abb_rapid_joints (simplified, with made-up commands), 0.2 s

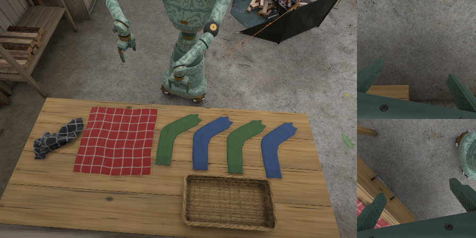R joints 81 39 -82 82 110 -104 -5, 545 -239 969, 4 -1 -100, -99 15 -4, 110. L joints 64 1 -73 31 85 -85 55, 569 102 792, 0 0 -100, 0 100 0, 110. Torso joints 378. Base. Camera 1365 348 1900, -46 -14 -88, -31 95 1
T_ROB_R: MoveAbsJ [80.9,38.5,-82.4,82.4,109.6,-103.9,-5.0], v10, fine, tool0;
T_ROB_R: g_MoveTo 110.0;
T_ROB_L: MoveAbsJ [64.2,0.5,-73.0,30.9,84.6,-85.1,55.2], v10, fine, tool0;
T_ROB_L: g_MoveTo 110.0;
Set_torso [378.1];
Set_base [0.0,0.0,0.0];

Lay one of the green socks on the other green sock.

T_ROB_R: MoveAbsJ [82.6,37.5,-82.9,81.7,113.3,-106.5,-2.8], v80, fine, tool0;
